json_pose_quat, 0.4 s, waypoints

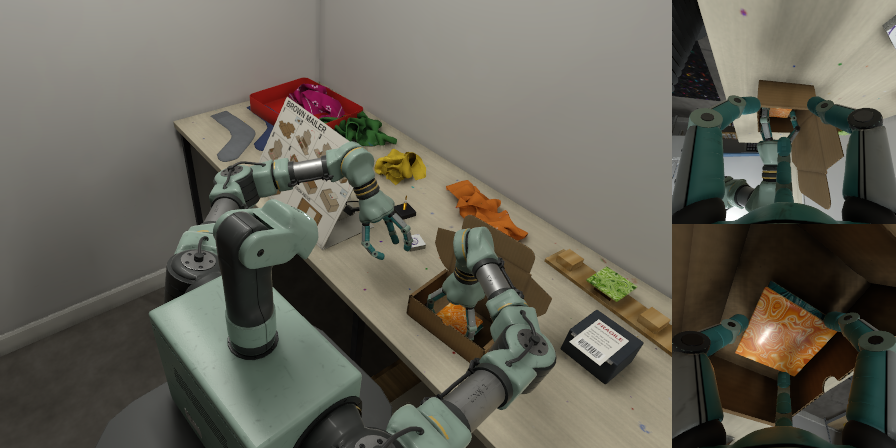R 594 10 37, 4 0 -100, -100 -3 -4, 96, tips 0 -53 147, 50 29 147, -50 28 147. L 570 214 141, 15 -53 -84, 76 60 -24, 61, tips 0 38 147, 33 -19 146, -34 -19 147. Base. Camera -175 -395 984, 52 57 -63, 76 -65 3
{"right": {"position": [0.594, 0.010, 0.037], "rotation": [0.012, -0.719, 0.695, -0.015], "gripper": 0.096, "thumb": [0.000, -0.053, 0.147], "index": [0.050, 0.029, 0.147], "middle": [-0.050, 0.028, 0.147]}, "left": {"position": [0.570, 0.214, 0.141], "rotation": [0.182, 0.388, 0.876, -0.220], "gripper": 0.061, "thumb": [0.000, 0.038, 0.147], "index": [0.033, -0.019, 0.146], "middle": [-0.034, -0.019, 0.147]}, "base": [0.000, 0.000, 0.000]}

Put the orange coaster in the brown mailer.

{"right": {"position": [0.595, 0.010, 0.037], "gripper": 0.115, "thumb": [0.000, -0.065, 0.146], "index": [0.059, 0.034, 0.146], "middle": [-0.059, 0.034, 0.146]}, "left": {"rotation": [0.181, 0.389, 0.876, -0.220], "gripper": 0.062, "thumb": [0.000, 0.039, 0.147], "middle": [-0.034, -0.020, 0.147]}}
